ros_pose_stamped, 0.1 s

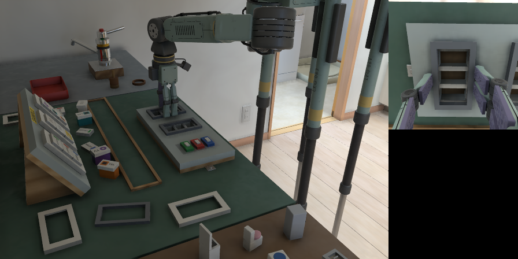R 557 -41 50, 0 0 -100, 0 100 0, 62. Base. Camera 947 973 540, -38 -80 -47, -90 43 0
pose: {position: {x: 0.5573, y: -0.0408, z: 0.0501}, orientation: {x: 0.000, y: 1.000, z: 0.000, w: 0.002}}
gripper: {position: 0.0618}
base: {forward: 0.0000, left: 0.0000, turn_left: 0.000}

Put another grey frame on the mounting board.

pose: {position: {x: 0.5573, y: -0.0408, z: 0.0491}, orientation: {x: 0.000, y: 1.000, z: 0.000, w: 0.002}}
gripper: {position: 0.0720}
base: {forward: 0.0002, left: 0.0000, turn_left: 0.000}
